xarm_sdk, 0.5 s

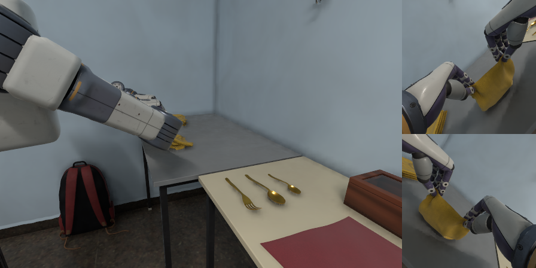R 510 203 923, 50 2 -87, 87 5 50, 0, tips 16 39 125, 21 54 127, 4 54 126, -13 47 122, -27 49 109. L 549 320 922, 39 -31 -87, -68 54 -49, 0, tips 16 -39 125, 21 -55 127, 3 -52 126, -13 -47 121, -28 -49 109. Camera 119 -618 1142, 57 76 -31, 80 -60 0
right.set_servo_cartesian([509.8, 203.2, 922.8, 150.2, 0.1, 93.0])
right.set_gripper_position(1)
right.move_thumb(16.5, 38.9, 125.0)
right.move_index(20.6, 54.4, 126.7)
right.move_middle(4.0, 53.6, 126.4)
right.move_ring(-12.8, 46.7, 122.0)
right.move_little(-27.4, 49.1, 109.4)
left.set_servo_cartesian([548.6, 320.3, 922.2, -150.5, 0.0, -128.4])
left.set_gripper_position(0)
left.move_thumb(16.4, -39.0, 124.8)
left.move_index(21.5, -54.7, 126.9)
left.move_middle(3.0, -52.4, 126.1)
left.move_ring(-12.5, -46.9, 121.1)
left.move_little(-28.0, -49.4, 109.1)

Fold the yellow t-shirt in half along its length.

right.set_servo_cartesian([549.6, 191.6, 975.3, 153.1, -1.0, 92.9])
right.set_gripper_position(0)
right.move_thumb(19.0, 70.9, 109.4)
right.move_index(19.2, 33.4, 117.5)
right.move_middle(4.8, 43.8, 120.6)
right.move_ring(-12.7, 46.5, 121.9)
right.move_little(-28.0, 49.4, 109.3)
left.set_servo_cartesian([589.3, 308.9, 974.6, -153.7, -1.3, -128.4])
left.move_thumb(18.7, -70.3, 109.6)
left.move_index(19.6, -32.9, 117.2)
left.move_middle(4.7, -42.9, 120.6)
left.move_ring(-12.5, -47.5, 122.0)
left.move_little(-27.5, -49.9, 109.1)
